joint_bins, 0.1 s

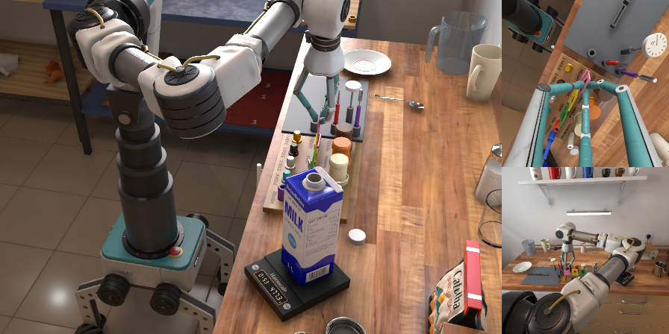R joints 104 47 -87 122 103 -88 76, 507 -112 1007, 1 14 -99, 100 0 1, 0, tips 0 -8 199, 4 3 199, -4 3 199. Torso joints 316. Base. Camera 581 -1231 1770, -16 76 -63, 98 21 0

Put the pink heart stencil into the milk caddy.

128 128 128 128 128 128 128 23 128 128 128 128 128 128 128 128 128 128 128 128 128
